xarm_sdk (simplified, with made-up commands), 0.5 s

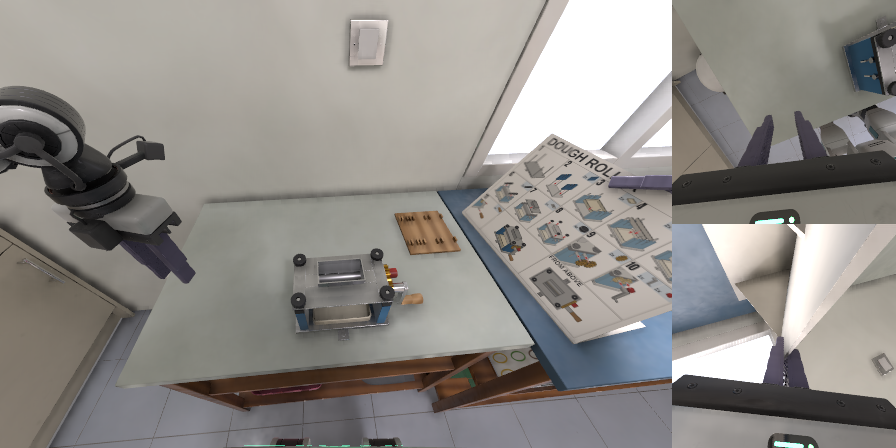R 544 -603 244, 75 43 -50, -16 85 49, 3. L 369 290 176, 0 0 -100, -19 -98 0, 37. Base. Head 0 46. Camera 151 0 526, 70 0 -72, 0 -100 0
right.set_servo_cartesian([543.5, -602.5, 244.3, 135.2, 45.4, 155.4])
right.set_gripper_position(18)
left.set_servo_cartesian([369.0, 289.7, 176.4, 179.9, 0.0, -11.2])
left.set_gripper_position(244)
base.move(0.0, 0.0, 0.0)
head.move(0.0, 45.9)

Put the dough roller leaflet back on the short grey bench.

right.set_servo_cartesian([544.6, -606.3, 264.6, 134.2, 45.0, 154.8])
right.set_gripper_position(0)
head.move(-0.2, 45.9)
